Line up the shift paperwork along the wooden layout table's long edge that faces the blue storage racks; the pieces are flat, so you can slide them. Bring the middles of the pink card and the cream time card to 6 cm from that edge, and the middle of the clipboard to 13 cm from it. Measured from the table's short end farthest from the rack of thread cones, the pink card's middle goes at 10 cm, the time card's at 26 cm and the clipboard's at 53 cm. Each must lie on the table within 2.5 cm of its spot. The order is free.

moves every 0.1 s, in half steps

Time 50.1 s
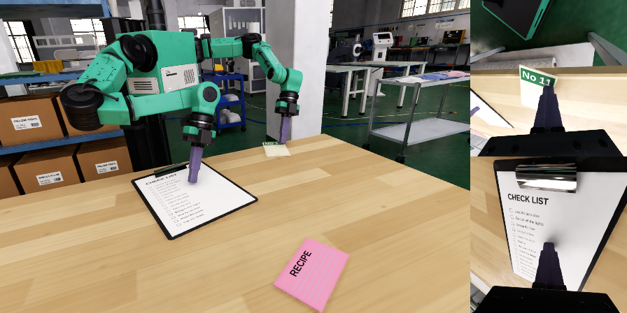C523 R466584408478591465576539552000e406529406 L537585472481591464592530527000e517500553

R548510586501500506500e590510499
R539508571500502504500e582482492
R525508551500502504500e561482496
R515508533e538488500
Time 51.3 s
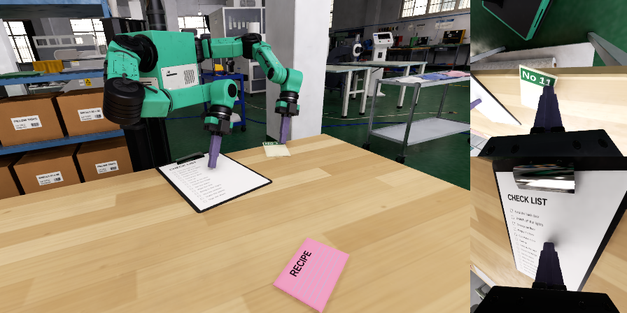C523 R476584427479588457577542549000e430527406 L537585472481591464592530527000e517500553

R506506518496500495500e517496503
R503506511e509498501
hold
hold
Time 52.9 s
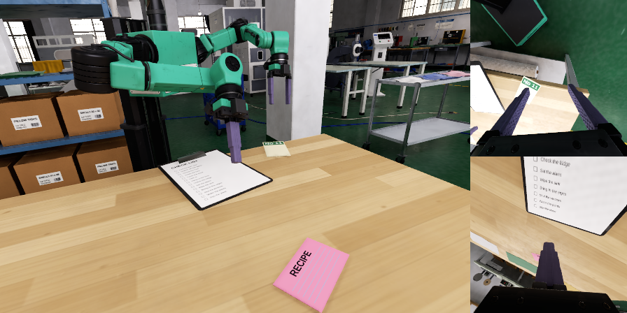C523 R497563386507583444577531556000e422508399 L540554506499597475580515558080e506483584

R546476404490490486500 L505448583512480496500
R546478404491488485500 L508448582512482496500
R546478404491488485500 L508448582511482497500
R546478404491488485500 L505448583512480496500
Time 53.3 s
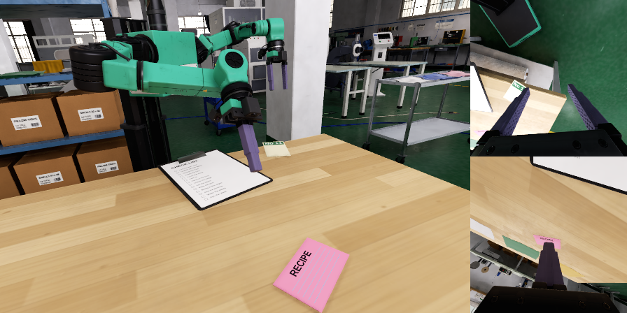C523 R508559364520578440575527560000e421507399 L542542524506598483571508570080e497485595

R546476404489488484500 L504450578512482496500
R546476404489490484500 L505454569509484496500
R546478404491490485500 L504464554508488498500
R544478405491488485500 L502474539508492498500
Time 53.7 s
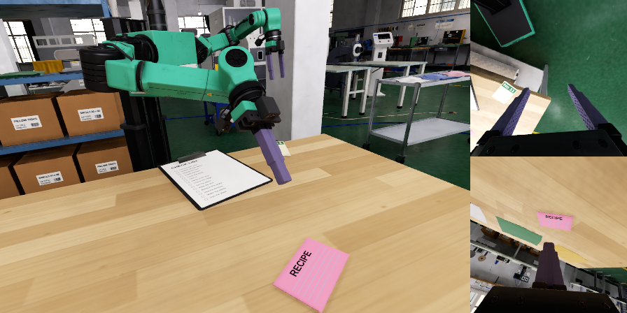C523 R518554342532571437573524564000e426508400 L543533537511599489563502577080e492489601

R542478413491488485500 L501486522
R536478423491490488500 L500494507502498501500
R526482443493494489500
R518486464494496491500
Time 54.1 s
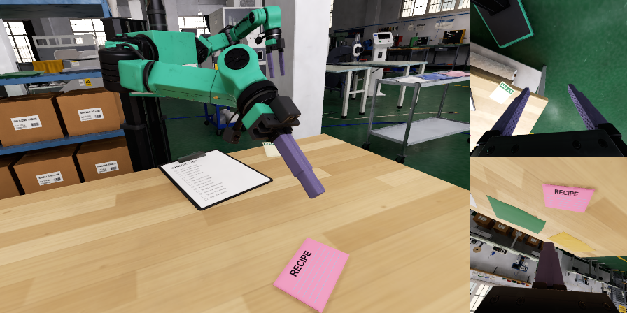C523 R525550327542565436571521568000e435509402 L544532539511599491562501578080e491489602

R509492485
hold
hold
hold
hold
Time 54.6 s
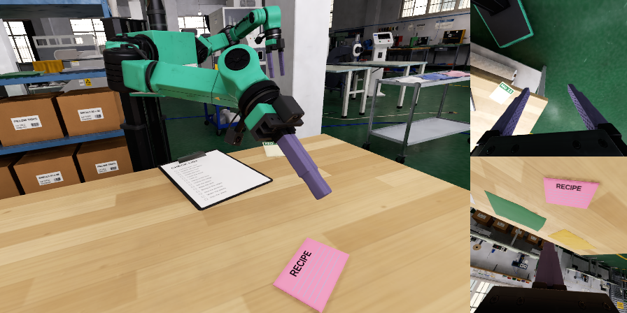C523 R526549326543564436570521568000e437509403 L543532539510599491562501578080e491489602

hold
R497500501
L496498502
hold
hold
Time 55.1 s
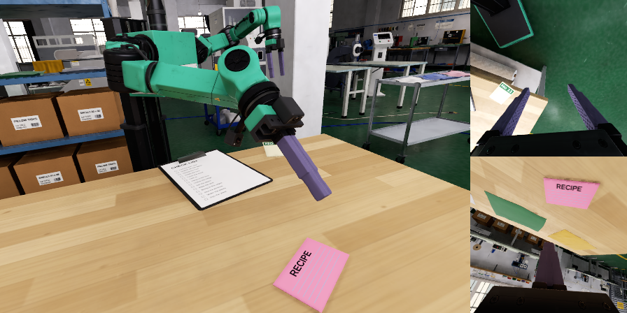C523 R526549325543564436570521568000e437509403 L543532539510599491562501578080e491489602

hold
R498502503 L499502502
R498512503e503508499 L499514502e501514498
R497526501e503524499 L497528501e501530498
R497538501e503542502 L499538502e504542498
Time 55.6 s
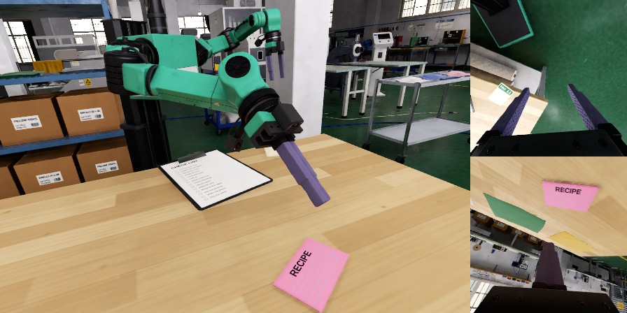C523 R526553326543564436571521568000e437512403 L543536539511599491562501578080e491492602

R499548502e505544503 L499548502e503542499
R499548502e505542503 L497550501e500540500
R497540501e503542502 L499540502e501538498
R496538502e503542502 L499538502e501540498
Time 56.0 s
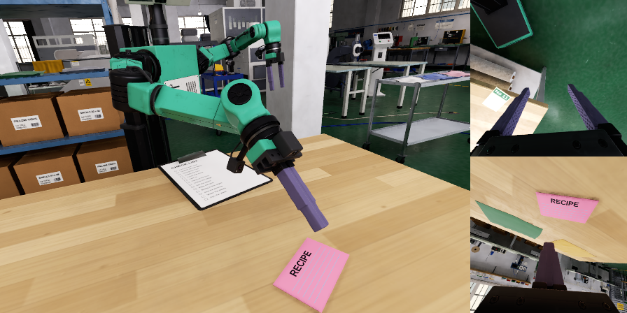C523 R526564325543564436570521568000e437521403 L543546539510599491562501578080e491502602

R496534502e503538502 L497536501e501538498
R497534501e503536502 L497534501e501534498
R499536502e504538500 L499536502e501534498
R499538502e503542502 L499538502e501538498
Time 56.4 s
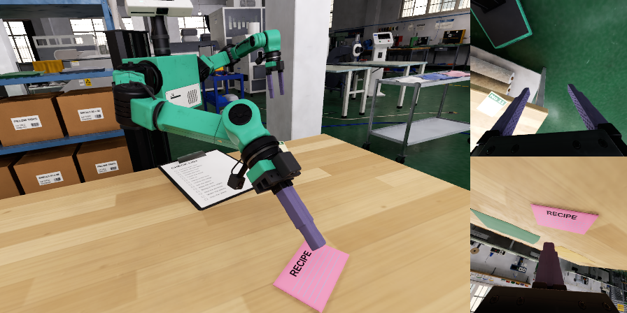C523 R526572326543564436571521568000e437530403 L543555539510599491562501578080e491510602

R499538502e503542502 L497538501e501540498
R497532501e502540501 L497534501e501540498
R499520502e502532501 L499522502e502530497
hold
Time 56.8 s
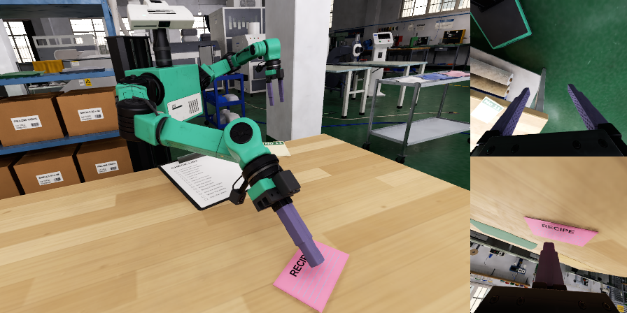C523 R526580325543564436570521568000e437538403 L543562539510599491562500578080e491519602

hold
R496498502
hold
hold
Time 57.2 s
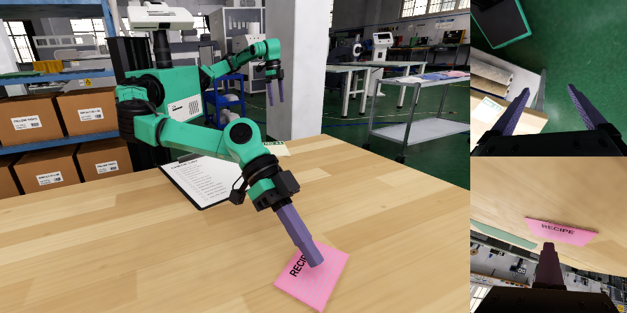C523 R526579325543563436571521568000e437538403 L543562539510599491562501578080e491519602

R499516497
R499530494 L497500501
R498526496501500498500
R499516502
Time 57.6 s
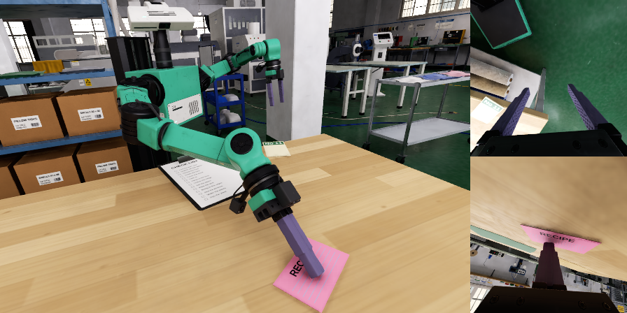C523 R526584324543564436571520568000e438540404 L543562539510599491562501578080e491519602

R503510511500498500500
R509514524
R519514542502496501500
R528514557503496502500
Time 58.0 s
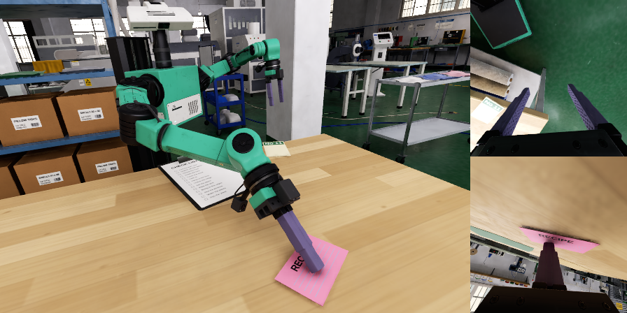C523 R528584329544562436570520568000e437541403 L543562539511599491562501578080e491519601

R534514570503494502500
R538514580505492503500
R538514582505494503500
R538514582505494503500e512498507
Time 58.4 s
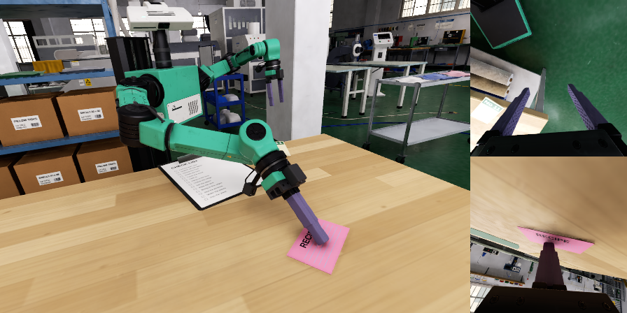C523 R535584344546563438568520571000e437542404 L543562539511599491562501578080e492519601

R536514586503492502500
R535514585503492502500
R535514585503492502500
R533514587505492503500
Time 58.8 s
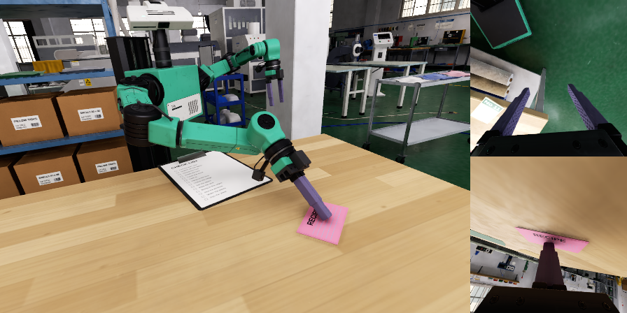C523 R542584361549563440565520574000e440542405 L543562539511599491562501578080e492519601

R532514588505494503500
R531514587503494502500e527504514
R531512587503492502500e527498514
R528514588505492503500 L500500500
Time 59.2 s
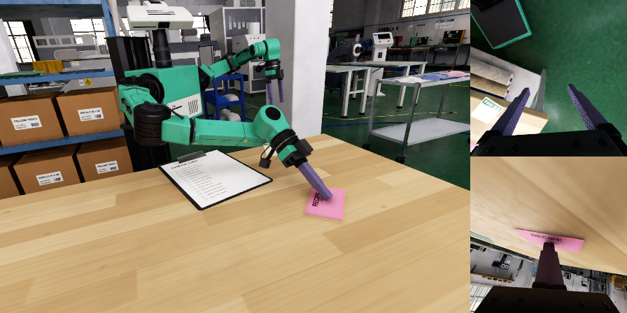C523 R549584379551563442562520576000e445542407 L543562539511599491562501578080e492519601

R528514588505492503500
R528512588505492503500
R526512587505492503500
R525512588
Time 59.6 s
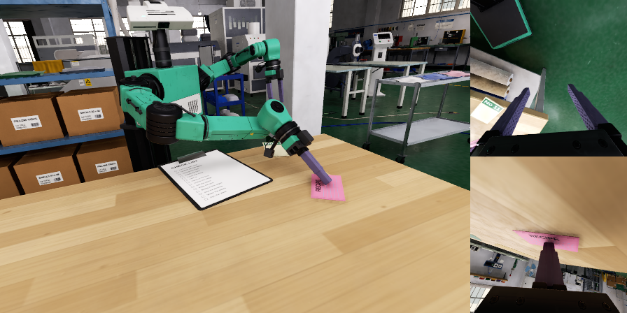C523 R555584397553564445558519579000e451544412 L543562539511599491562500578080e491519602

R524512590503494502500e536502529
R522512589503492502500
R521512588504492505500
R520512590504492505500
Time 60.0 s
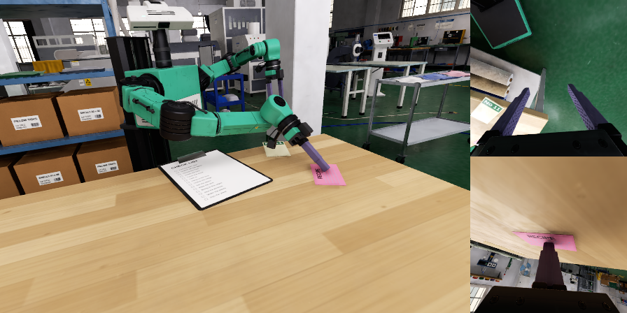C523 R560584415555565447555519581000e458544418 L543562539511599491562500578080e491519602

R520514590503492502500
R518512589503494502500e531502541
R517512583503494502500e531498541
R514512572503494502500
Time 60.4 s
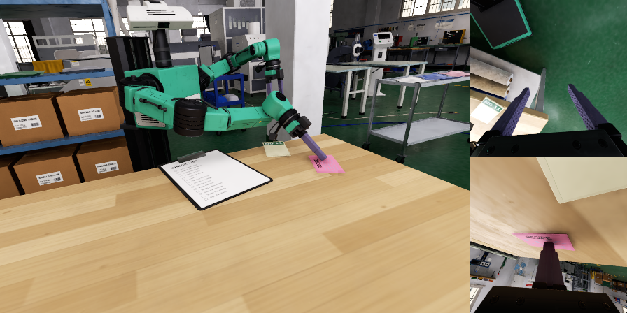C523 R564584433557565450552518583000e465544427 L543562539511599491562500578080e491519602

R509512557
R505512541502496504500
R503512525
hold
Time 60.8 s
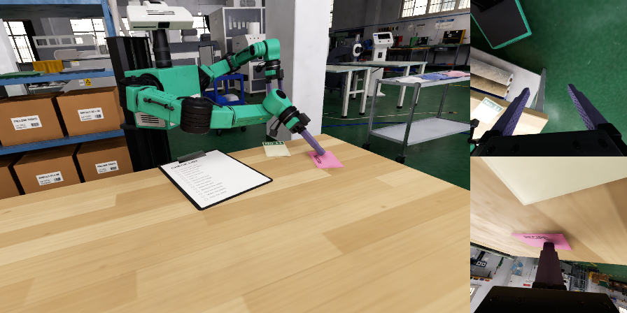C523 R566584441557566451551518584000e468545431 L543562539511599491562500578080e491519602

R499512506502498501500
hold
hold
R500512514
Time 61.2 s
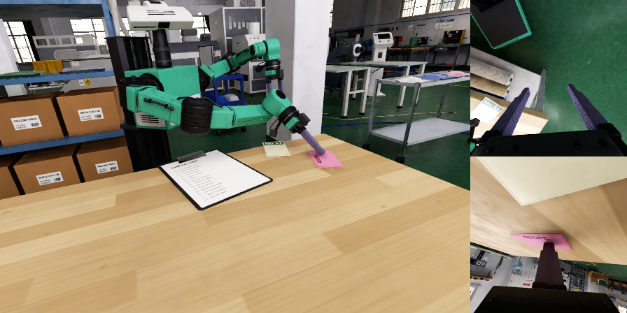C523 R566584441558565451551518584000e468545431 L543562539511599491562501578080e491519602

R501512529503496502500
R502512546
R504512561502496504500
R506514574502494504500
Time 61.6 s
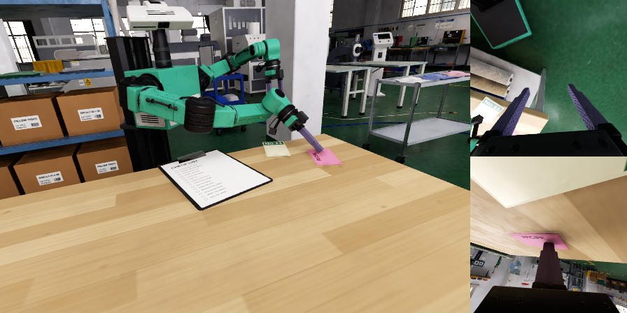C523 R566584450559565452549518585000e470545436 L543562539511599491562500578080e491519602

R506512581e519498549
R506512586503494502500e520494552
R507512584503494502500e516498554
R505512583502494504500
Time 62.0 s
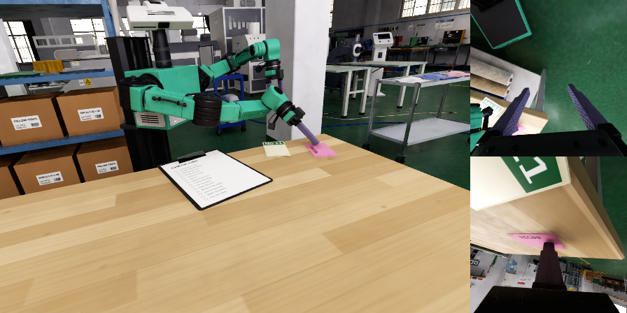C523 R568584466560565454547517587000e474544447 L543562539511599491562500578080e491519602

R506514581504492505500
R504514573
R503512563504494505500
R502512546504494505500
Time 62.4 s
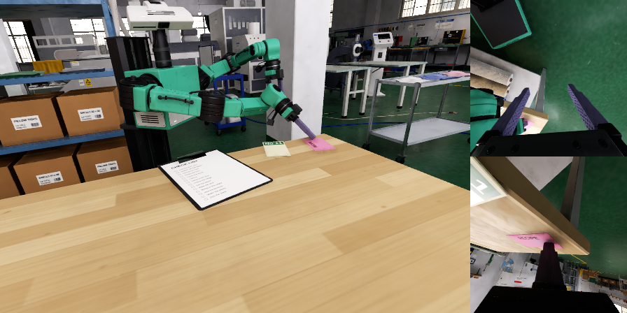C523 R569584481561565456545518588000e476544460 L543562539511599491562500578080e491519602

R502512532
R500512519
hold
hold
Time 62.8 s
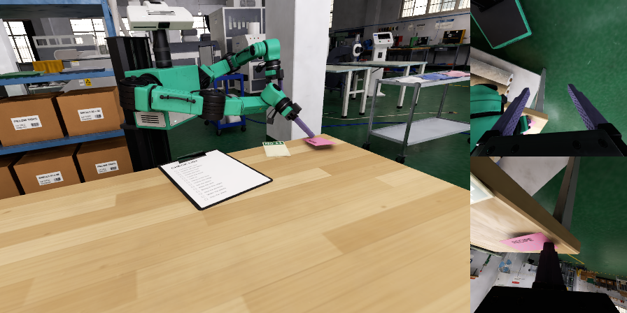C523 R570585484561566457543517588000e476544463 L543562539511599491562501578080e491519602

R497510505503498502500
hold
hold
R498502503
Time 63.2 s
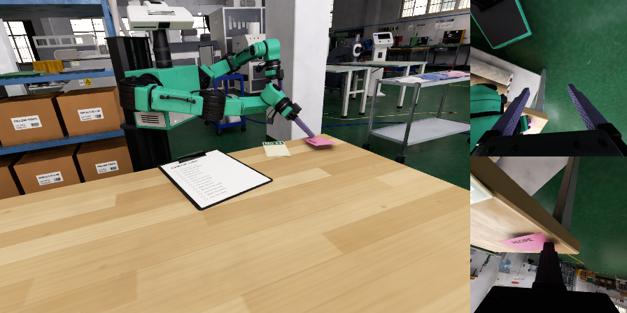C523 R570585485561566457543517589000e476544463 L543562539510599491562501578080e491519602

R499494502
R501482491
R501472475
R504476451
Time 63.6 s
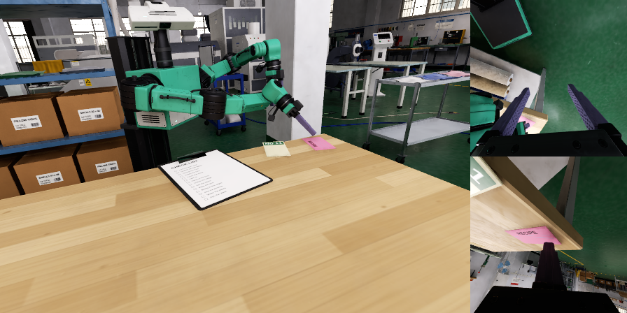C523 R571581481561568458542517589000e476543460 L543562539510599491562501578080e491519602

R510484434
R511496441
R506504459
R501504479e498494487
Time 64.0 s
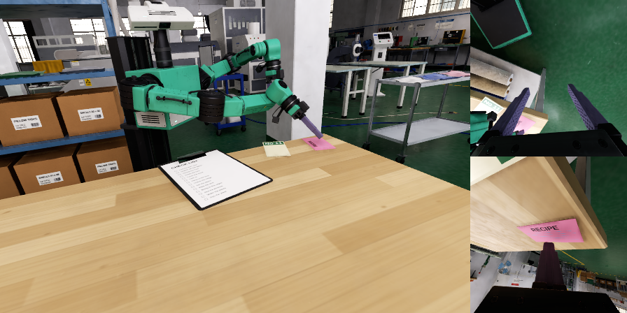C523 R573581470561568458542517589000e476543453 L543562539510599491562501578080e491519602

Re499492494
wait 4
R497498498
hold
R498496496
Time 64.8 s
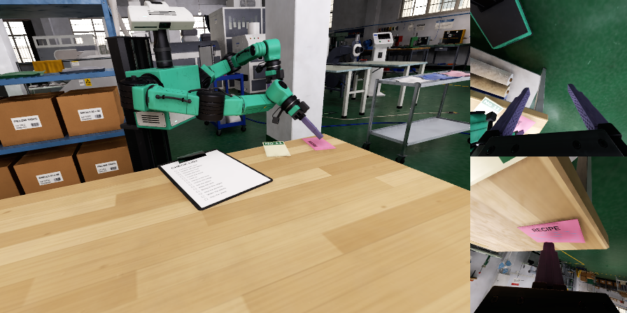C523 R573581470561568458542517589000e476542452 L543562539510599491562501578080e491519602

hold
hold
hold
R495512497
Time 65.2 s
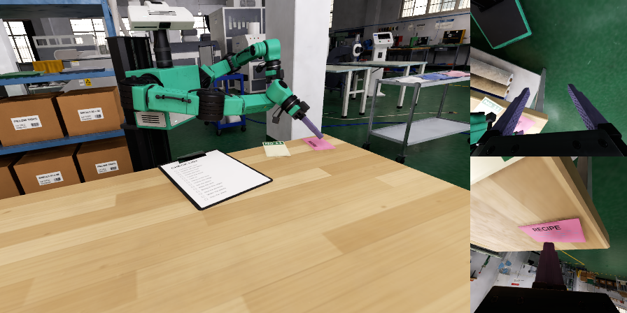C523 R573581470561567458542517589000e476541451 L543562539510599491562501578080e491519602

R493522496
R495520497
R496514500
R497508505
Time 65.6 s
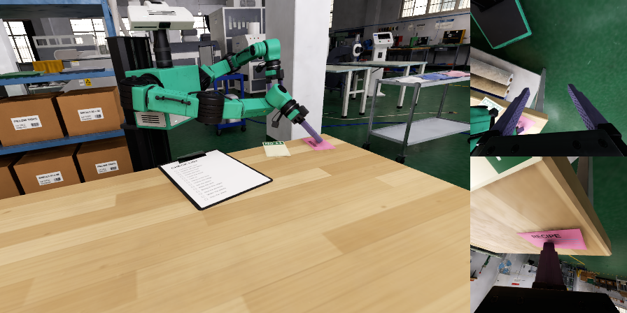C523 R573584469561567458543517589000e475543451 L543562539510599491562501578080e491519602

R494510513
R489510526
R488510535
R490510531
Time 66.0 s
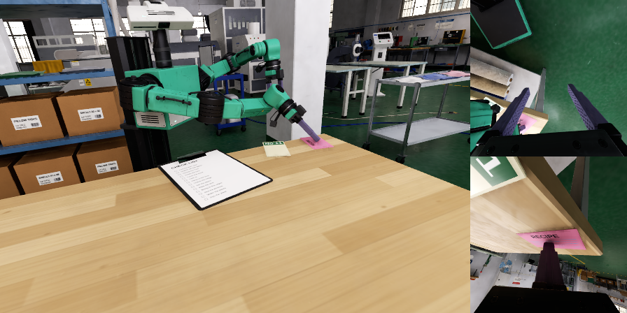C523 R571584473561566457543517589000e476544453 L543562539511599491562501578080e491519602

R491510523
R494510513
hold
hold
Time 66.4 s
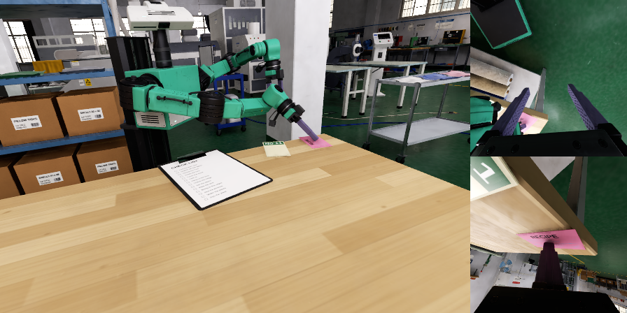C523 R571584475562566457543517589000e476544455 L543562539510599491562501578080e491519602

R497494505
R495476504502498504540
R489454491506498506540
R478444479508498510540
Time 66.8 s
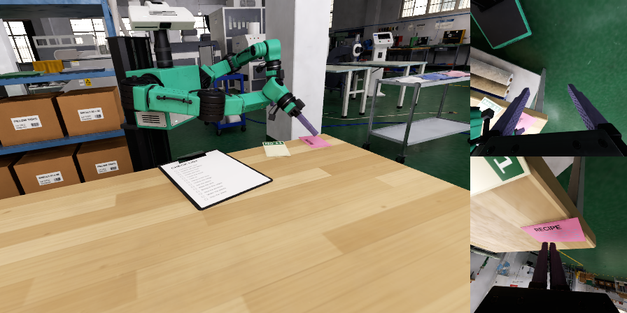C523 R569578475560570460541516590019e476542452 L544563540510599491562501578080e491519602

R462438462509498515540
R449436450509496520540e487470438
R441440440511496521536e479468428
R437446435512496522500e476478433
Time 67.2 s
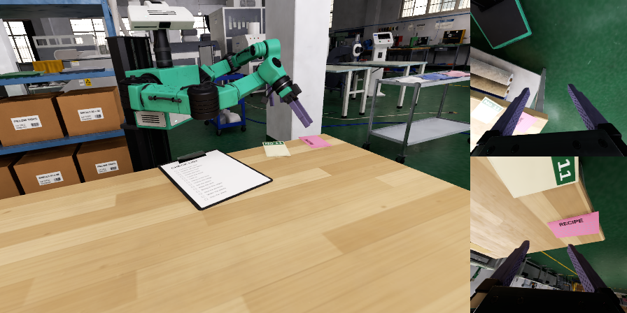C523 R558565463551580468536514592080e473536439 L543562539510599491562501578080e491519602

R437452438511496521500e477486446
R443458444510498518500e480486457
R456466457508500514500e484482469
R468474471504500512500e489488484
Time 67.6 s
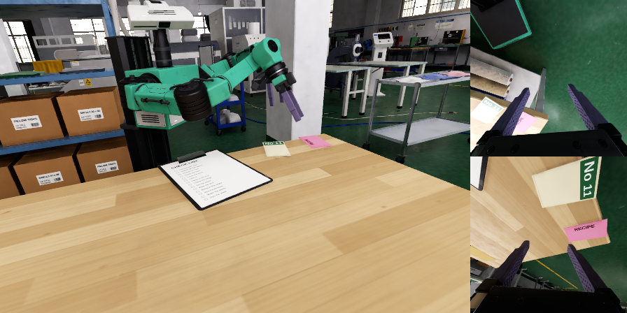C523 R548557453542587474533512594080e468533428 L543562539510599491562501578080e491519602

R483486485e496494495
R493496496501500503500
hold
hold
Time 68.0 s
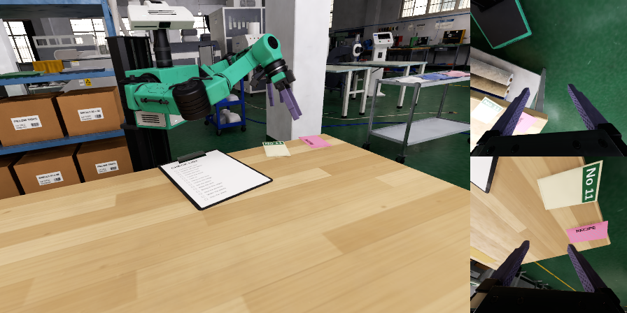C523 R547556452540588475532512594080e467532427 L543562539510599491562501578080e491519602

hold
hold
R498498499
hold
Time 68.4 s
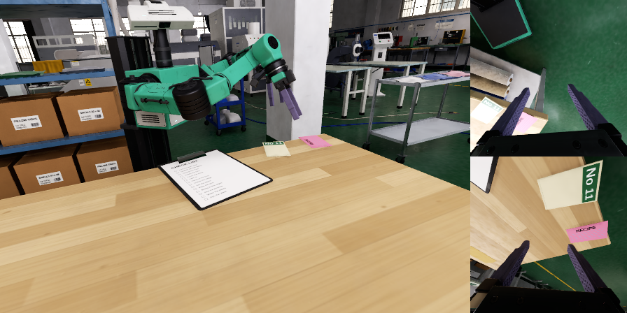C523 R547556452540588475532512594080e467532427 L543562539510599491562501578080e491519602

hold
hold
hold
hold
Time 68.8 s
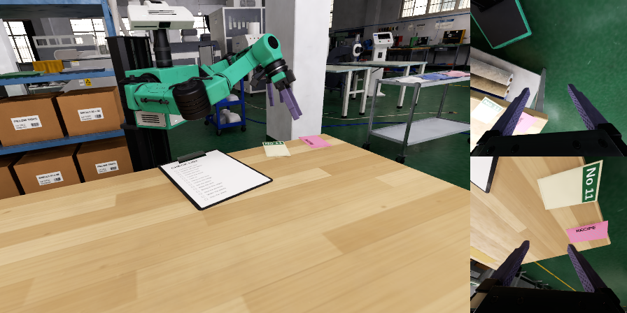C523 R547556452540588475532512594080e467532427 L543562539510599491562501578080e491519602

done
